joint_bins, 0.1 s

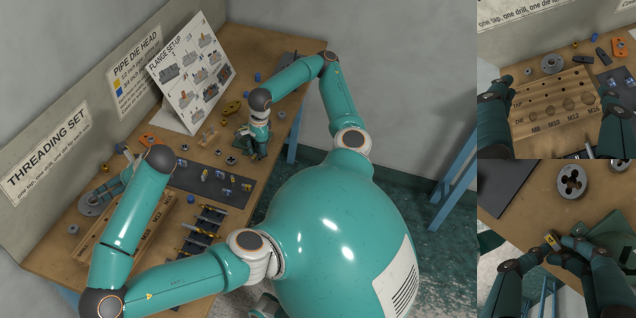R joints 124 73 -71 132 108 -90 110, 375 -140 27, 0 0 -100, 93 -37 0, 4, tips 0 -17 145, 12 15 147, -12 -8 133. L joints 116 101 -41 133 89 -96 148, 470 299 199, 65 11 -75, 0 -99 -14, 126, tips 0 75 145, 12 -74 147, -12 -74 147. Torso joints 331. Base. Camera -173 567 980, 45 -50 -74, -74 -67 0

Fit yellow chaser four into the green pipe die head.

128 128 128 128 128 128 128 0 128 132 129 128 125 128 128 128 128 128 128 128 128 128 128 128 255 128 128 128 128 128 128 128 128 128 128 128 128 128
